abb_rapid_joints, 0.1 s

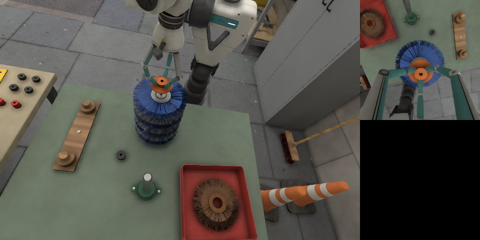R joints 121 51 -89 120 -65 100 15, 369 -146 333, 0 0 -100, -56 -83 0, 29, tips 0 -19 199, 19 11 199, -18 12 199. Torso joints 286. Base. Camera 785 -73 782, -54 3 -84, -22 96 17
MoveAbsJ [121.0,51.1,-88.9,119.8,-65.5,100.3,15.2], vmax, fine, tool0;
g_MoveTo 29.0;
Set_thumb [0.0,-19.2,198.7];
Set_index [19.1,11.1,199.3];
Set_middle [-17.8,11.9,199.1];
Set_torso [286.2];
Set_base [0.0,0.0,0.0];

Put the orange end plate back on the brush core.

MoveAbsJ [120.4,51.2,-89.1,120.1,-65.9,99.8,15.4], vmax, fine, tool0;
g_MoveTo 14.2;
Set_thumb [0.0,-8.9,196.0];
Set_index [3.0,2.8,194.2];
Set_middle [-1.4,4.1,194.0];
